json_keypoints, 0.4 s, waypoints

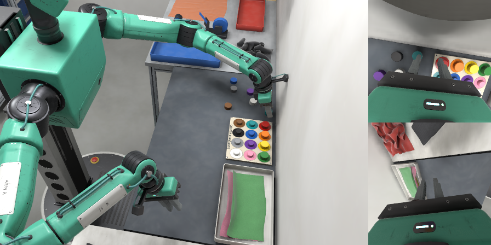R 511 -339 152, 42 1 -91, -91 -1 -42, 20. L 799 209 61, 34 0 -94, 0 -100 0, 44. Base. Camera 637 -817 1092, -13 65 -75, 98 19 0
{"right": {"points": [460.5, -339.7, 260.2, 529.5, -338.8, 160.0, 493.4, -339.2, 143.1]}, "left": {"points": [757.4, 209.2, 173.4, 798.6, 176.7, 60.8, 798.7, 241.0, 60.6]}, "base": [0.0, 0.0, 0.000]}

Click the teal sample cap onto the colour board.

{"right": {"points": [458.8, -340.0, 259.7, 529.3, -339.2, 160.6, 493.5, -339.6, 143.1]}, "left": {"points": [761.0, 245.2, 153.5, 802.0, 213.3, 40.7, 801.9, 276.9, 40.7]}, "base": [0.1, 0.2, 0.000]}
